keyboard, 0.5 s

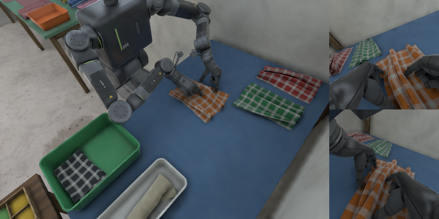R 65 727 684, 24 93 28, 75 0 -66, 69, tips 15 -10 123, 15 104 124, 7 44 74, -10 40 66, -22 39 60. L 157 726 705, -21 95 -24, -74 0 67, 64, tips 15 11 124, 15 -94 126, 6 -43 74, -10 -40 66, -21 -39 60. Base. Camera 740, -9 79 61, 99 12 0

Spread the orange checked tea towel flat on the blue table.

R> f1 L> f1 x1 index 0 1 0
